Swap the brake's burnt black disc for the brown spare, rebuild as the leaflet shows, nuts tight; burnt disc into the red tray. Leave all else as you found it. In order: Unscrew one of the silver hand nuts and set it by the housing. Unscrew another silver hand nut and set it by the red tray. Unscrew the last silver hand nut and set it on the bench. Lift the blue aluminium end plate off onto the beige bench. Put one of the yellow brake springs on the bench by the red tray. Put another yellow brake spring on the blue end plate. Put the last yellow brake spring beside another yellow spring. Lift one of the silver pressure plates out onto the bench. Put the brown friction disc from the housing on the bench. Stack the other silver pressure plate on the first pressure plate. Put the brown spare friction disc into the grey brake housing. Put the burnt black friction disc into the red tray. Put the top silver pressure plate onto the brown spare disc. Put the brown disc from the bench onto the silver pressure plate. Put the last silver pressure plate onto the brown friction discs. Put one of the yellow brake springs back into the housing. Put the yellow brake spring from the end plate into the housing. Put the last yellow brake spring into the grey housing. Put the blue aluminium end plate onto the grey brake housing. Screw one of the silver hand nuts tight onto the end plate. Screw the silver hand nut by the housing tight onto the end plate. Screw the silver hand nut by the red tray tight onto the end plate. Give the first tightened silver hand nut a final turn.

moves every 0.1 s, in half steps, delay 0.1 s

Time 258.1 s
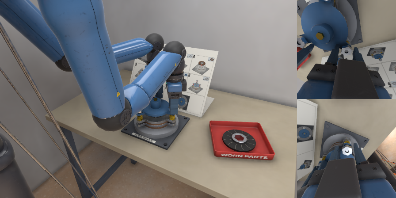C531 R516622424500600500502500400045e470577361 L500622453500600500449500586045e423566431

R500500500500386500500 L500500500500386500500
R500500500500384500500 L500500500500382500500
R500500500500382500500 L498500499500382500500
R498500499500382500500 L498500499500382500500
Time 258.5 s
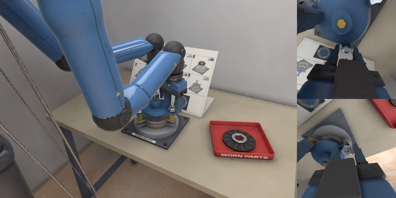C531 R515622424500600500573500431045e470577361 L500622453500600500403500524045e423566431

R498498499500384500500 L500500500500382500500
R500498500500384500500 L500498500500384500500
R500500500500382500500 L500498500500384500500
R500500500500382500500 L500500500500382500500
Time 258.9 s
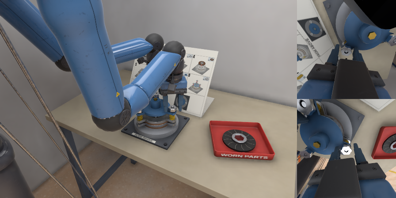C531 R515622424500600500599500514045e469577360 L500622453500600500421500439045e423566431

R500500500500382500500 L500500500500382500500
R500500500500382500500 L500500500500382500500
R500498500500382500500 L500500500500382500500
R500498500500386500460 L500498500500386500460
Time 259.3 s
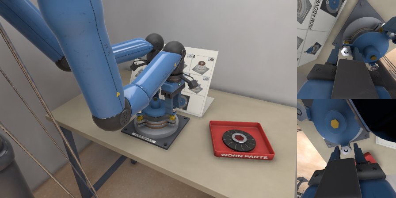C531 R515622424500600500551500586045e470577361 L500622453500600500498500400045e423566431

R500500500501408498460 L498498499498408499460
R500500500500438500460 L498500499498438499460
R498500499500468500500 L500500500500468500500
R500500500500490500465 L500500500500490500460
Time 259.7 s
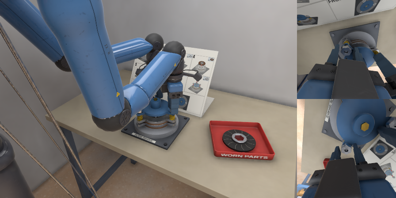C531 R515622424500600500484500599035e470577361 L500622453500600500562500422041e423566431

hold
L500498500500500500500
hold
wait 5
R499500502500546500500 L502498501500546500500
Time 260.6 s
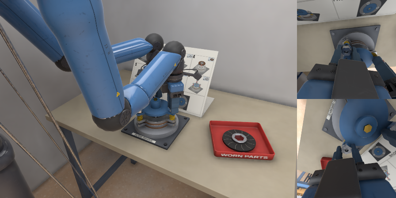C531 R515622424500600500480500598032e470577361 L499622453500600500566500425032e423566431

R499500502500592500500 L502498501500594500500
R499500502500608500500 L502498501500610500500
R499500502500612500500 L502498501500610500500
R501500503500612500500 L500498500500610500500
